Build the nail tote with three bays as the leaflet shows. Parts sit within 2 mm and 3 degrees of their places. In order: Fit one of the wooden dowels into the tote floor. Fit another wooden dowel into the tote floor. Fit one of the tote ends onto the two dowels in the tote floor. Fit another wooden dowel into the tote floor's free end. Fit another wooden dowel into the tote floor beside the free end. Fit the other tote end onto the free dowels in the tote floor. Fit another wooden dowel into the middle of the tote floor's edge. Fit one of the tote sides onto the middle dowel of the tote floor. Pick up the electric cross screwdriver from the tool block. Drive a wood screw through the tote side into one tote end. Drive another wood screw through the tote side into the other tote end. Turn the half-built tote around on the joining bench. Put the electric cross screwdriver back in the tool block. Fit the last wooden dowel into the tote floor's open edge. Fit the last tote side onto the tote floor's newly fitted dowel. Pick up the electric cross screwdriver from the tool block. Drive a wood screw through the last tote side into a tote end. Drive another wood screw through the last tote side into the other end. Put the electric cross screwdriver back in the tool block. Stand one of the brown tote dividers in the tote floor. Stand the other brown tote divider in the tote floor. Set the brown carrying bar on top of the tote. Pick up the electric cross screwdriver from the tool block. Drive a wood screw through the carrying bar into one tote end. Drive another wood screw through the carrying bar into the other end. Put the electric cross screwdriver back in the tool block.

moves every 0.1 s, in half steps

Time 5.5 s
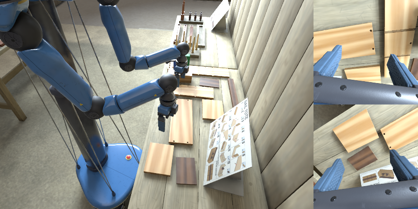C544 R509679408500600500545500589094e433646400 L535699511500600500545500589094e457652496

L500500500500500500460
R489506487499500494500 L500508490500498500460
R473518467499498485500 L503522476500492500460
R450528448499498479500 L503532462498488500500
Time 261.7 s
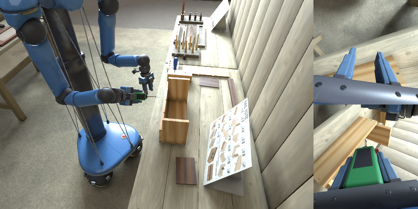C544 R475685461561554558509423563046e372681459 L484719510510599493565499576040e415679558

R468538476532510488500 L542468480494500482500
R456548470540518482500 L562460458490500478500
R448548470540526476500 L575458437490498478500
R450548472534532476500 L579462419490496484500
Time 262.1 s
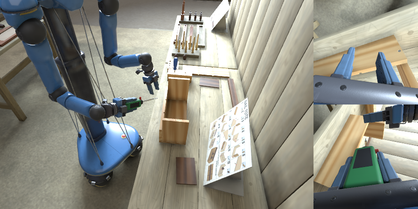C544 R466694455574529561504408539046e358681467 L497711501524596488564494577045e422681554

R454544476524532478500 L575466411490494490500
R460538482516532482500 L567470405490492494500
R462536486514532486500 L559472402490490498500
R462536486510532490500 L551472398488486504500
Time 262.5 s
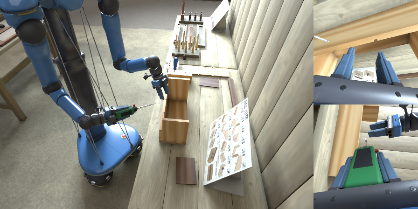C544 R457704451590509543498403525046e347679479 L512704480530594482559497581045e440681539

R462536484508532492500 L545472396488482510500
R464536482508532496500 L539470394488478514500
R468538478508534498500 L533470394490476518500
R470540476508534498500 L527470394494472524500
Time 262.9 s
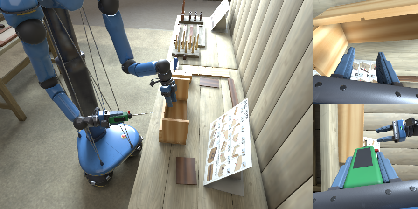C544 R449712446598503519500402519046e340676487 L521698457523595479545509589045e457675521

R472542476510532498500 L521470392498468528500
R482540470514532500500 L511472394506466528500
R494538466518532498500 L501476400514468528500
R510530468518524496500 L491486420522478522500
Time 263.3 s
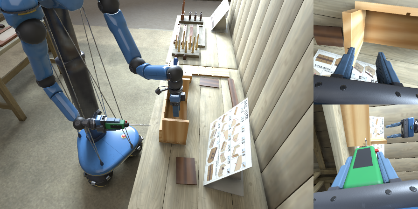C544 R445721440600502494502400509046e337675487 L524692434506599488519511598045e472659499

R526520472518516494500 L484498444524490514500
R540508482512510496500 L488502472516496506500
R544500492
R530496498
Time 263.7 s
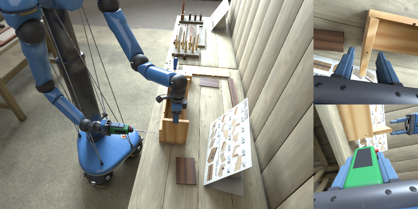C544 R452725435599500486500400500046e340677478 L522692425500600500513500599045e475648489

hold
R500498502
hold
R500498500 L498504500
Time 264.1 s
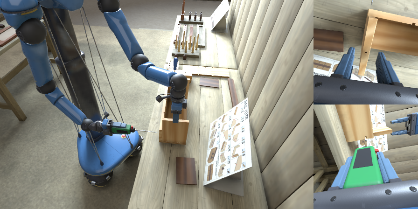C544 R454724435599500486500400500046e340678477 L522692426500600500513500599045e475649489

R506498502 L498534500
R514496502 L500566502500500502500
R518496500 L500588502
R518498500 L500596502
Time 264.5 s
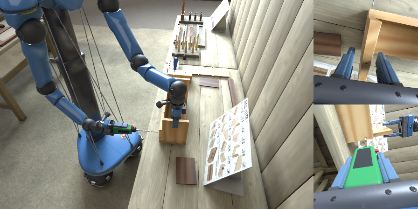C544 R456724435599500486500400500046e341678476 L522705426499600500513500599045e474650490

R518498498500498498500 L500578502
R516498498 L500550500
R516498498 L500522500
R514500500
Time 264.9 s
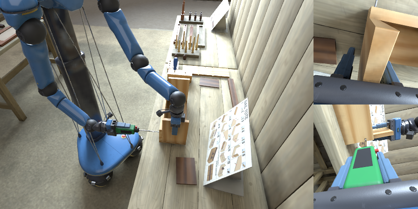C544 R460724435599499487499400500046e344679474 L522717426500600500513500599045e475650490

R508500500 L498500502
hold
hold
R500498500
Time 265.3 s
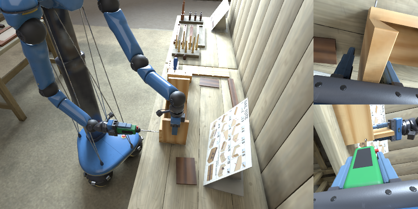C544 R461725435599500487500400500046e345679473 L522717426500600500513500599045e474650490

L498500500500500500460
L498500500500500500460
L500500500500500500460
hold
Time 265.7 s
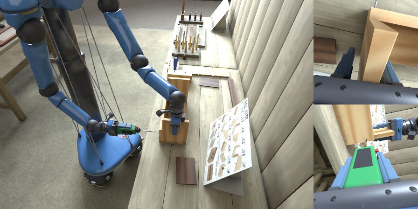C544 R461725435599500487500400500046e345679473 L522717426500600500513500599044e474650490

hold
L500500500500500500471
hold
hold
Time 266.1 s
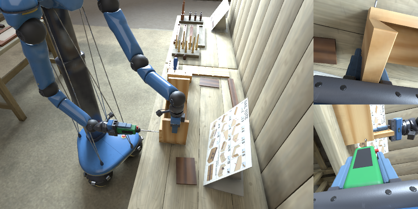C544 R461725435599500487500400500046e345679473 L522717426500600500513500599020e474650490

hold
hold
hold
hold
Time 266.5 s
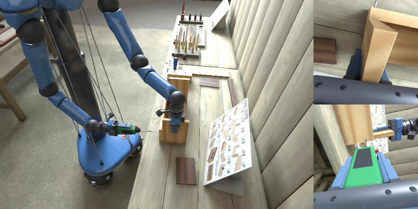C544 R461725435599500487500400500046e345679473 L522717426500600500513500599020e474650490

R506498500 L498506500
R512498498 L494510500
R516498498 L492516502
R520498496 L490520502
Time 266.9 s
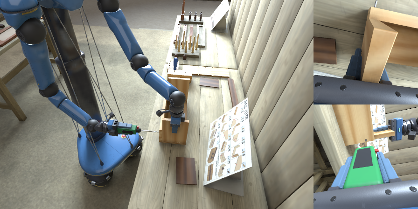C544 R462725435599500487500400500046e345679472 L522717426500600500513500599020e475649490

R526496496
R530494494
R530492494
R530492494
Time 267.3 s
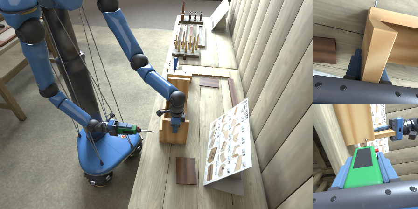C544 R462725435599500486500400500046e346680472 L522717426500600500513500599020e475649490

hold
hold
hold
hold
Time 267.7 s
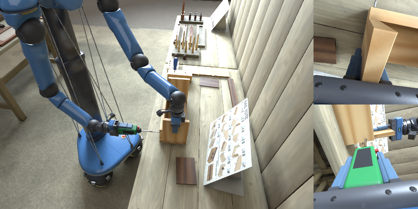C544 R463725435599499486499400500046e346680472 L522717426500600500513500599020e475649490

hold
R528496496
R530496496
hold
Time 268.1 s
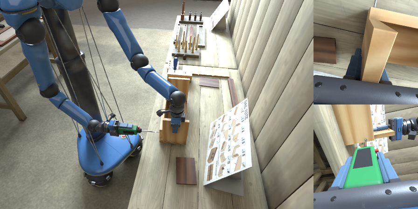C544 R463725435599499486499400501046e347680471 L522717426500600500513500599020e475649490

R530494496
R530494496
R532494496
hold
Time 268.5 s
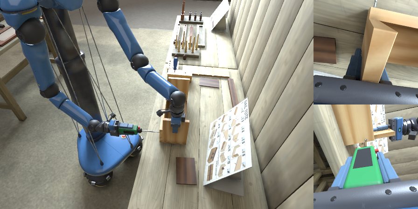C544 R464725434599499486499400501046e347680471 L522717426500600500513500599020e475649490

hold
R530496496
R530496496
R532494496
